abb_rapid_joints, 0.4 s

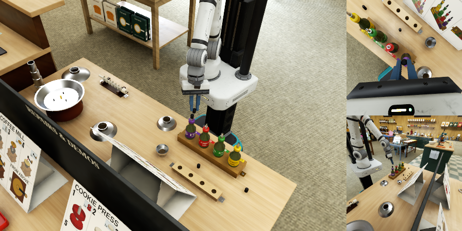R joints -33 2 137 13 26 -32, 369 224 226, 18 23 -96, 81 -59 1, 14. Torso joints 487. Camera 1032 822 1086, -47 -52 -72, -76 66 2
MoveAbsJ [-32.8,1.9,137.4,12.6,25.5,-31.9], vmax, fine, tool0;
g_MoveTo 14.0;
Set_torso [486.5];

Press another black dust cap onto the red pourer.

MoveAbsJ [-44.6,7.6,134.0,0.5,21.0,-1.9], vmax, fine, tool0;
g_MoveTo 0.0;
